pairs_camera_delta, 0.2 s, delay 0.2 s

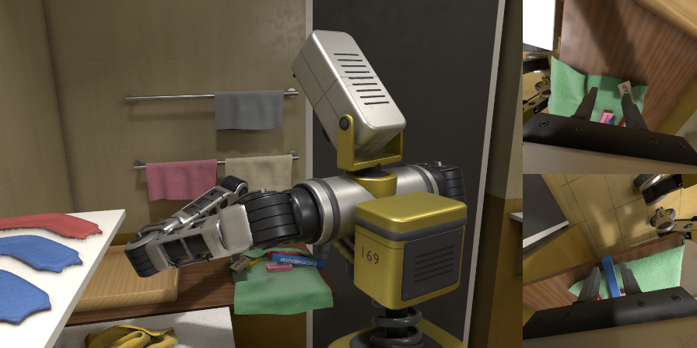R 196 255 1192, -14 97 21, 5 22 -97, 34. L -79 226 1090, -3 90 44, -25 -44 86, 44. Base. Camera 571, -3 -97 -23

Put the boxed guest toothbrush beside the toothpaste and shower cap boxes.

R: position x=-1 y=+4 z=+1 rotation rx=+0.2 ry=+0.1 rz=-0.2 | base forward=+0 left=+0 turn_left=+0.0
